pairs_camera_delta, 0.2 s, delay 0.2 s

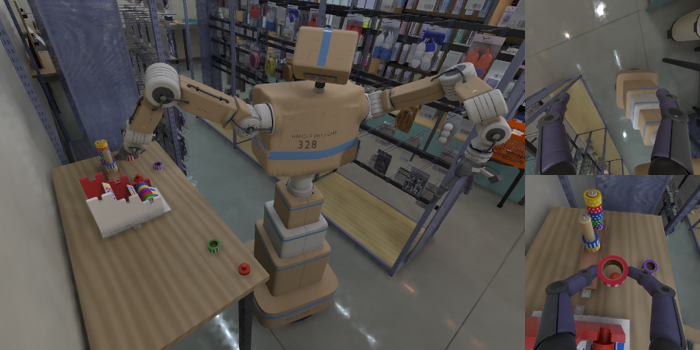R -554 -79 1099, -51 18 84, 76 -37 54, 38, tips 0 -27 146, 0 27 146. L 611 66 855, -5 80 60, -93 18 -31, 126, tips 0 75 146, 0 -74 147. Base. Camera 772, 5 -80 -60

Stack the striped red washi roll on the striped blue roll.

R: position x=-92 y=-45 z=+11 rotation rx=+0.2 ry=-3.6 rz=-2.1 grip=-15 thumb thumb_x=+0 thumb_y=+10 thumb_z=-3 index index_x=+0 index_y=-16 index_z=-4 | L: position x=+0 y=+0 z=+0 | base forward=+0 left=+0 turn_left=+0.0
